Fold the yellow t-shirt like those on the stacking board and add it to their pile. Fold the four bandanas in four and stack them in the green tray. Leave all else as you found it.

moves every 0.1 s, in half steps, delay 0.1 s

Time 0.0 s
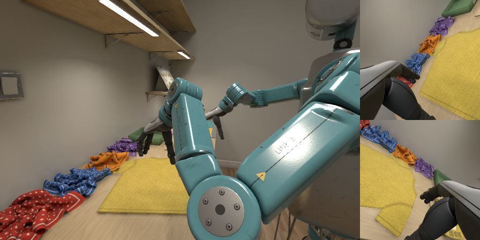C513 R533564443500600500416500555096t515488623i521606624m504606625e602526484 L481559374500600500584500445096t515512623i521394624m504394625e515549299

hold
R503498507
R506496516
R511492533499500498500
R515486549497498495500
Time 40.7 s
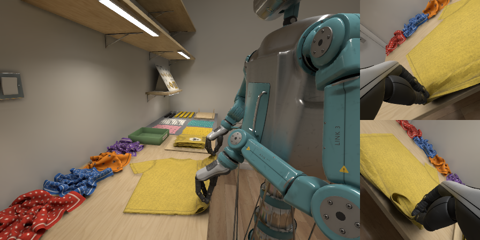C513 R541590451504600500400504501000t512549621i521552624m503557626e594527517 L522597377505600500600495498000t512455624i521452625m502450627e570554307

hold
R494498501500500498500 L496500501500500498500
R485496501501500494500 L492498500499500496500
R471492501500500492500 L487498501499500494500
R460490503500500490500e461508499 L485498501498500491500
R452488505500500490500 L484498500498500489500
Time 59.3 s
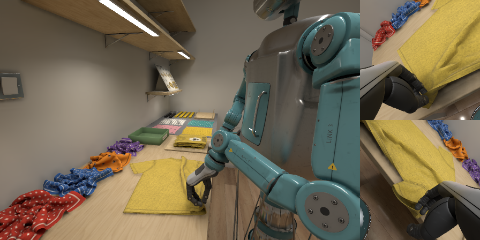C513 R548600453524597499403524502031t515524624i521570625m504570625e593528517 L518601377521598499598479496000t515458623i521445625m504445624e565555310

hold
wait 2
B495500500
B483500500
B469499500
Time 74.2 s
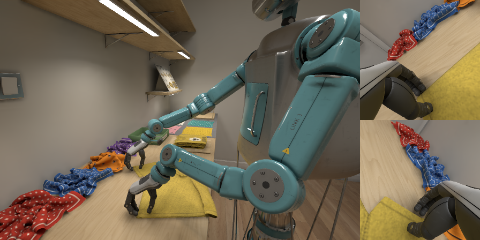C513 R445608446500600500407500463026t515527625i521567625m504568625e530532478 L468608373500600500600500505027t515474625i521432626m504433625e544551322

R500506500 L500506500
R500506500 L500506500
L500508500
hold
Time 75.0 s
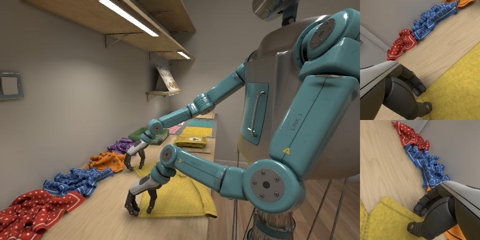C513 R445608446500600500407500463023t515528624i521566625m504567625e530532477 L469608373500600500600500505021t515471624i521436625m504434625e544551322

R505506503t500501500i500499500m500498500 Lt501491498i500505499m500503499
R505506503 L502504499i500503499m500503499
R506506501t500504499i500497499m500498499 L506504499i500502500
R509506504t500508498i500494498m500497499 L510504500t500497499i500503499m500502500
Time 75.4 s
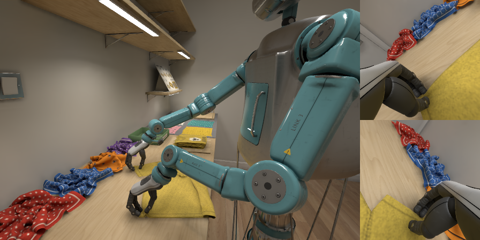C513 R446608447500600500407500463018t515531624i521564625m504564625e530533479 L469608373500600500600500505007t516462622i521442623m504438624e545552322

R511506505t501509498i500493498m500497499 L510504500t500497499
Rm500497499
L502506500i500502500m500501500
R500504500t500503499i500498500m500498500 Lt500498500m500501500
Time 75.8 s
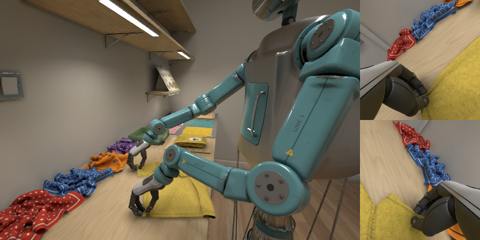C513 R447608447500600500407500463005t516539622i521557623m504561624e532533480 L471608373500600500600500505004t516460621i521443623m504439624e546552321

Ri500498500m500498500
R500504500i500498500 Li500502500
Rt500502500i500498500m500498500 Lt500497499m500501500
Rt500503500i500498500 Li500503499m500502500
Ri500497500
Rt500504499i500496499m500498500
R500498500t500504499 L498500500t500497499
R498492501t500505499m500498500 L496494499
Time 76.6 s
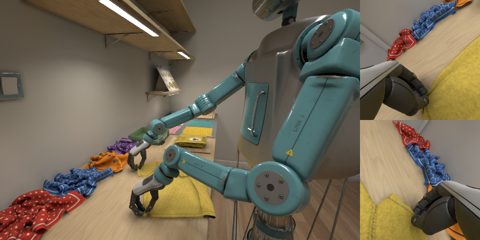C513 R447608447500600500407500463000t516541622i521555624m504558624e532533480 L471608374500600500600500505002t516459622i521444624m504442623e546552321

R494486501i499496499 L486488499
R490480500m500498500 L476482498500502500500
R484480500t500505498i499495498 L461482499
R482482500t501506498i500494498m500498499 L457486500i500503499
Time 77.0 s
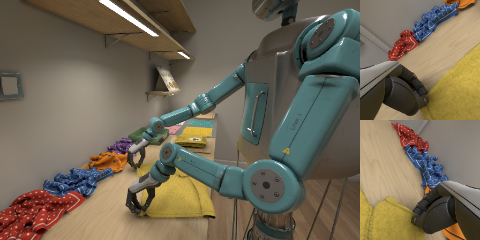C513 R446606447500600500407500463000t515542622i521555625m504556624e531533481 L468606373500600500600500504000t516459621i521444624m504442624e544551322

R492472498500506502500 L473486502500500502500
R510462500499512504500 L496482501501500504500
R524456502499512506500m500499500 L508480500501502506500t500497499
R529456501499510506500 L511484498499502506500
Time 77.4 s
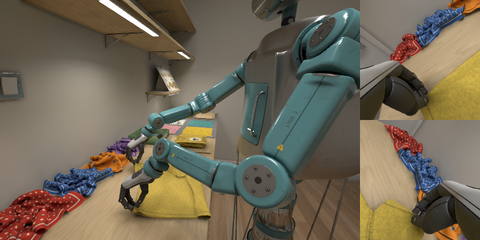C513 R446599447498600499405498468000t516542623i521555625m504554623e532532484 L463602373498600500600502504000t516459621i521445623m504442624e540550323

R531458499499510506500 L510488500499502506500
R533462500499512506500 L512490501501502506500
R541468500499512504500 L515492499501502506500
R545472500499512506500 L515492499499500506500
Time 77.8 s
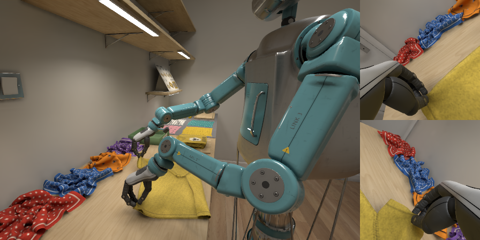C513 R452590447493600499403493476000t516542623i521555625m504554624e539533492 L465600373494600500600506502000t516459621i521445624m504442624e543550321

R546476499499514506500 L516494500499500506500
R548480499499514506500 L516496500501502506500
R549482499499512504500e534506522 L516498500501502504500
R549486499499512504500e534504522 L516498500501500504500
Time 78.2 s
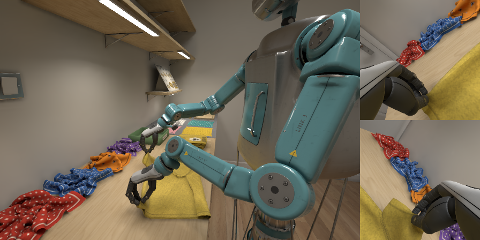C513 R462585447489599499402489485000t516542623i521555625m504554624e547536497 L468598373489599500599511501000t516459621i521445624m504442624e546551319

R550488497499512504500 L516496500499500506500
R552492498501512506500 L516498500499502506500
R552496498501512506500 L516500500501502506500
R551502500501512504500 L516502500
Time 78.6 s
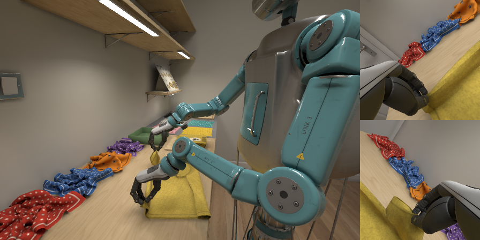C513 R472583447485599500401485494000t516542623i521555625m504554624e554537501 L471598373485599500599515500000t516459621i521445624m504442624e549552317

R551506500499512504500 L516504500499500504500
R552508498499512504500 L515504499499500506500e511500488
R552512498501512504500 L516506500501502506500e513500489
R549516499501510506500 L516506500501502506500e514502491
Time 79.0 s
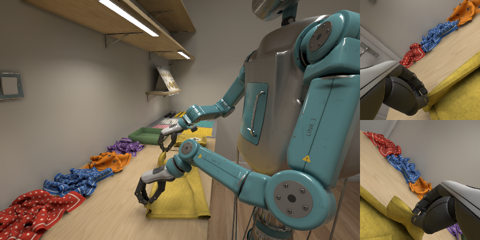C513 R482584447482598500402482502000t516542623i521555625m504554624e563540502 L474598373482598500598518500000t516458621i521445624m504442624e552553315

R549520499501510506500 L516508500
R548522499501512504500 L515508499499500504500
R546524497501514504500 L515510499501500506500
R546526497501514506500 L515510499501502506500
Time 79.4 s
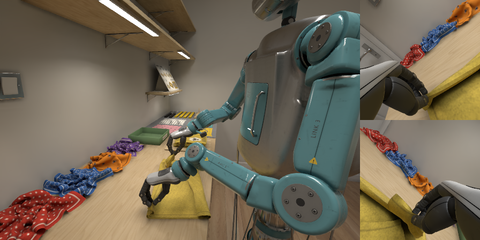C513 R493588447478597503403478511000t516542623i521555625m504554624e572543502 L478600373478598500598522499000t516458621i521445624m504442624e556553314

R544530498501514506500e536514488 L515512499501502506500
R539536499503514507500e530514485 L515514499499500506500
R535540498503516505500 L512516501501500506500
R533542498501514504500 L512516501501500506500
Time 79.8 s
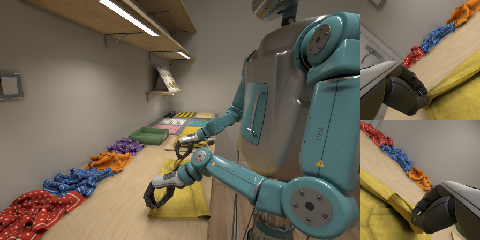C513 R502595446474596506406473521000t516542623i521555625m504554624e579547499 L481603373474596500596526499000t516458621i521445624m504442624e559554313

R525538498501512504500 L511514498501500506500
R518532500501510504500 L508512500
R513524499501508502500 L506510499500500502500
R510518500501506502500 L504506501500500502500
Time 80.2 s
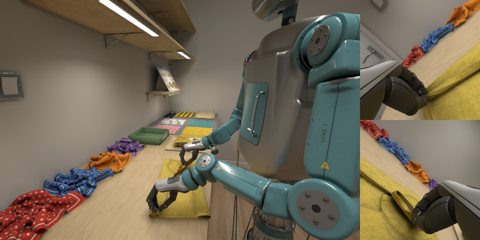C513 R506602446471595509409470529000t516542623i521555625m504554624e585550494 L482605373470595500595530499000t516458621i521445624m504442624e562555313

hold
R502504500 L500502500
hold
hold
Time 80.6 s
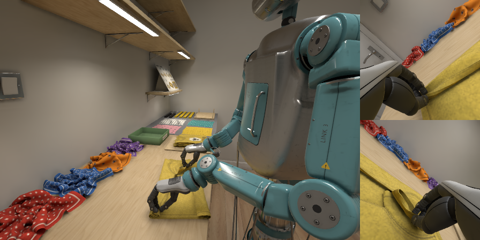C513 R507604446471595510410469530000t516542623i521555625m504554624e586551493 L483606373470595500595530499000t516458621i521445624m504442624e563555313

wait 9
R498498500497500493500 L508498500499500496500
R496496501495500488500 L516494502500498490500
R494496501495500486500 L520494501501498486500
R496496501495500486500 L518494500499500485500
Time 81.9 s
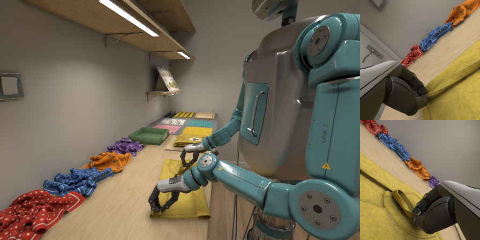C513 R507603446475596508409473531000t516542623i521555625m504554624e585550493 L484605373473596500596527499000t516458621i521445624m504442624e563555313

L513498499
L504498501
R500500500
hold
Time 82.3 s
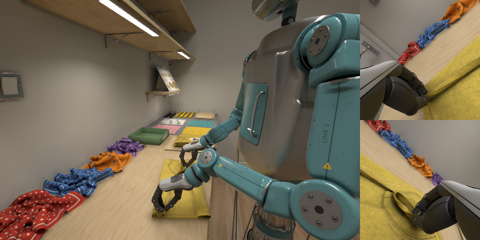C513 R507603446480598506407479531000t516542623i521555625m504554624e584550494 L487605373479598500598521499000t516458621i521445624m504442624e563555312

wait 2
R498500500499500498500 L500500500501500496500t500498500
R496500499499500494500t500499500i500500499m500504501 L498500501501500494500t500503501i500498501m500497501
R494498499498500489500t500490501i500508500m500510501 L496500501500500490500t499511502i500491501m500493501
R495498497495500486500t499485502i500512501m500513501 L495500503499500487500t499515503i500488502m500491502
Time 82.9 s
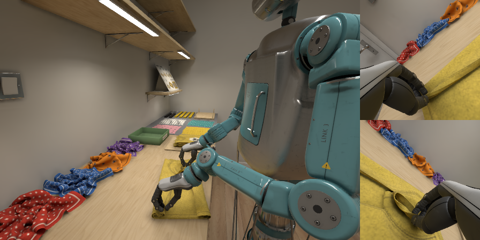C513 R507603446483598506407482531000t516541623i521556624m504556624e583550494 L487605373482598500598518499003t516460622i521444624m504441624e563555313

R495498497495500486500t499485502i500512502 L493498503499500485500
R494500499495500486500t500491501i500507501 L495500503500500484500
R494500499495500486500 L495500503502498484500t500503500
R494498499495500486500t500499500 L495500503501500486500
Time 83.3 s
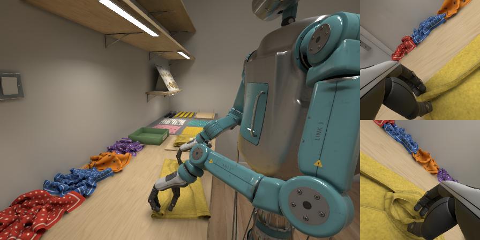C513 R506603445493600502405493532027t515526625i521568626m504567625e580550493 L487605374493600500600507499026t515473625i521433626m504433626e559555314

R495498497496500489500 L495498503500500490500
R497498497497500493500 L498498501500500492500
R498500500499500496500
hold
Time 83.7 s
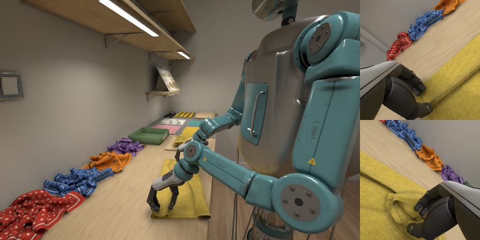C513 R505602445500600500405500532028t515525625i521568626m504568625e577550493 L486605374500600501600500499027t515474624i521433626m504433626e556554315

R500500500
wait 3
R502500499 L503500503
R507500497e499498504 L507500504
R512500495 L513500507
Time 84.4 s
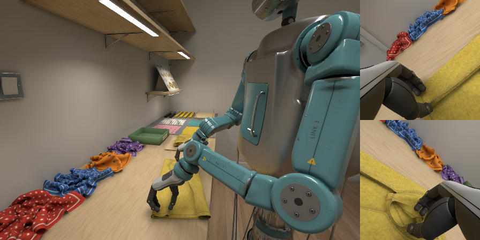C513 R505602445500600500405500532028t515525625i521568626m504568625e577550493 L486605375500600500600500499027t515474624i521433626m504433626e556554315

R516500494 L519502509
R522500493 L524502512
R528500494 L528500511e510502500
R531500499 L529500509
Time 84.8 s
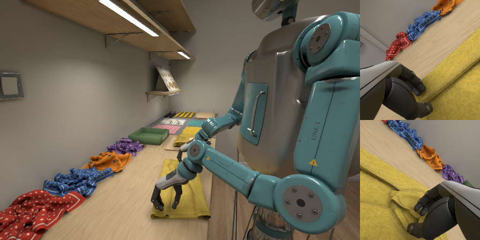C513 R508602444500600500405500532028t515525625i521568626m504568625e578550493 L490605376500600501600500499027t515474624i521433626m504433626e558555316

R530500503 L530500505
R529500507 L528500503
R529500509 L527500500
R530500511 L525500500
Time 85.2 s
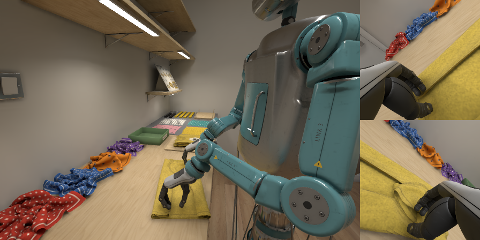C513 R515602444500600500405500532028t515525625i521568626m504568625e583549495 L496605378500600501600500499027t515474624i521433626m504433626e561555315

R530500511 L525500500
R528496511 L525496500
R524492512 L523494499
R519482509 L518486500
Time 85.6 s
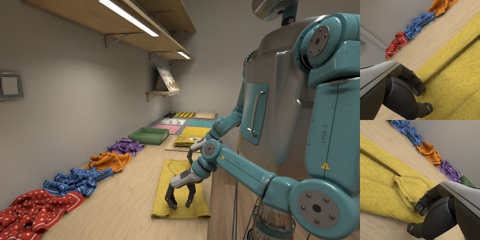C513 R521602446500600500405500532028t515525625i521568626m504568625e588547498 L501604378500600501600500499027t515474624i521433626m504433626e565556314

R515476508e503488515 L513480499
R509474504e497492512 L508478500
R503478503e496494507 L504482499
R502484500 L502488500
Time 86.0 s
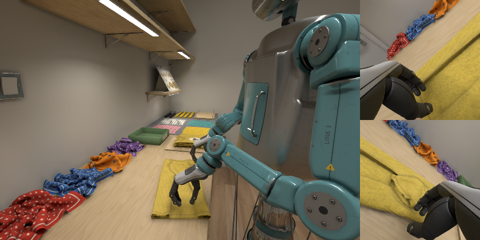C513 R524598448500600500405500532028t515525625i521568626m504568625e589545501 L504601377500600501600500499027t515474624i521433626m504433626e566556313

R500488500 L500490500
R500494500
L500498500
hold
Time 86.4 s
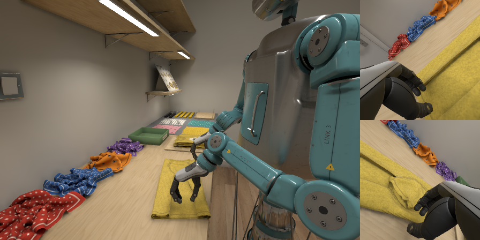C513 R524595448500600500405500532028t515525625i521568626m504568625e589544502 L504599377500600501600500499027t515474624i521433626m504433626e566556313

hold
R501496504t500498500i500502500m500502500 L499498506t500505500i500495500m500495500
R502492511500498500500 L497494512t500510500i500489500m500489500
R502486519 L497488520t500515500i500485500m500485500
R500482525500496498500 L495486528t500518500i500483500m500483500
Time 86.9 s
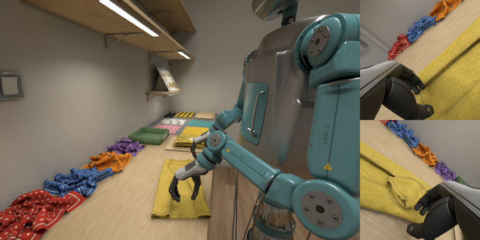C513 R524594450500600500405500531031t515524625i521570626m504569625e589544503 L504598379500600501600500499040t515480624i521425626m504426626e566556314

R499476531499494498500 L494482535t500519500i500482500m500482500e480506534
R497472538499492498500 L492480543t501518500i500482500m500482500e476506540
R497472540499492498500 L493482546500498500500t501518498i500483498m500482499e479504544
R492470541499494498500 L493484546
